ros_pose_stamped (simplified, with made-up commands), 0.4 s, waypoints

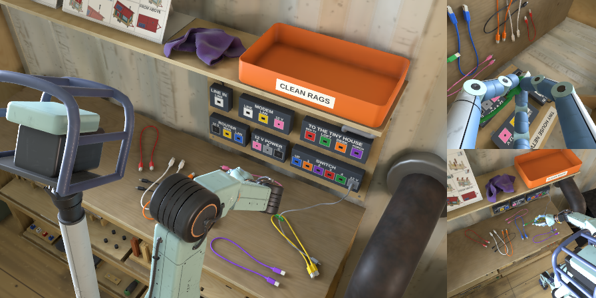R 424 133 284, 39 75 -54, 35 42 84, 6, tips 0 -13 146, 5 4 143, -12 7 146. Base. Camera -353 -337 1298, 61 37 -70, 51 -86 0
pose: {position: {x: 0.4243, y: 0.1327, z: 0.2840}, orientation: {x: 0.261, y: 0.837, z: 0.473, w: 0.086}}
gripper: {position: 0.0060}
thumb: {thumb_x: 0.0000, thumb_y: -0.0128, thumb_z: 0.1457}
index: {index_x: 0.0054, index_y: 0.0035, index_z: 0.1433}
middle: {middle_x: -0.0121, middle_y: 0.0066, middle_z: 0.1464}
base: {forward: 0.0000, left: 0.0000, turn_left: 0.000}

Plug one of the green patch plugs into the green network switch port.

pose: {position: {x: 0.4243, y: 0.1327, z: 0.3840}, orientation: {x: 0.246, y: 0.778, z: 0.505, w: 0.282}}
gripper: {position: 0.0000}
thumb: {thumb_x: -0.0010, thumb_y: -0.0044, thumb_z: 0.1415}
index: {index_x: 0.0052, index_y: 0.0024, index_z: 0.1432}
middle: {middle_x: -0.0001, middle_y: -0.0039, middle_z: 0.1384}
base: {forward: 0.0000, left: -0.0005, turn_left: 0.000}
